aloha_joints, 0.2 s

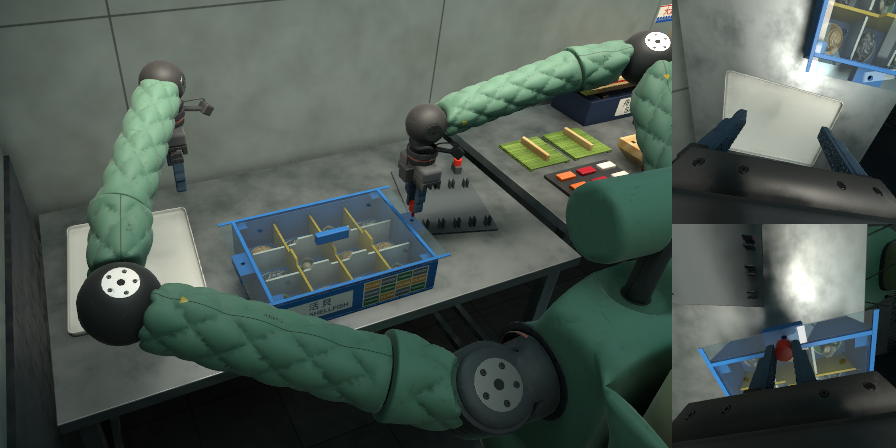R joints 124 25 -110 116 -63 74 -8, 607 43 139, 0 0 -100, -100 0 0, 22. L joints 120 63 -105 87 103 -102 -68, 788 548 231, 0 0 -100, -100 3 0, 100. Torso joints 468. Base. Camera -316 689 929, 71 -34 -61, -41 -91 4
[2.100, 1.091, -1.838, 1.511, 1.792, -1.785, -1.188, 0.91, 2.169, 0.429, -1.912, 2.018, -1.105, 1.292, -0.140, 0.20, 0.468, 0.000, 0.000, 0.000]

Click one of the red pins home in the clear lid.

[2.100, 1.091, -1.838, 1.511, 1.792, -1.785, -1.188, 0.91, 2.166, 0.430, -1.915, 2.022, -1.111, 1.288, -0.137, 0.00, 0.468, 0.000, 0.000, 0.000]
